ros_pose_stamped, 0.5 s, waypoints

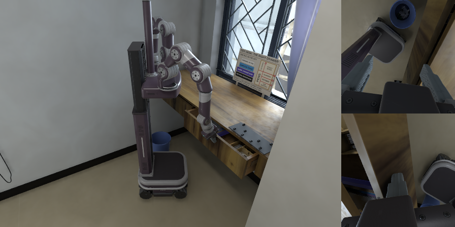R 353 -337 825, 39 21 -90, -78 -45 -45, 0. L -53 381 957, 6 -11 -99, 87 50 0, 94. Base. Camera 71 -1381 1696, 0 84 -54, 100 -1 -1
right_pose: {position: {x: 0.3529, y: -0.3369, z: 0.8251}, orientation: {x: -0.842, y: 0.489, z: -0.118, w: 0.196}}
right_gripper: {position: 0.0000}
left_pose: {position: {x: -0.0529, y: 0.3812, z: 0.9573}, orientation: {x: 0.501, y: 0.863, z: -0.032, w: 0.056}}
left_gripper: {position: 0.0940}
base: {forward: 0.0000, left: 0.0000, turn_left: 0.000}

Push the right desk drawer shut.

right_pose: {position: {x: 0.4211, y: -0.2973, z: 0.8271}, orientation: {x: -0.844, y: 0.485, z: -0.116, w: 0.198}}
right_gripper: {position: 0.0002}
left_pose: {position: {x: -0.0509, y: 0.3812, z: 0.9573}, orientation: {x: 0.501, y: 0.863, z: -0.032, w: 0.055}}
base: {forward: 0.0000, left: 0.0002, turn_left: 0.001}
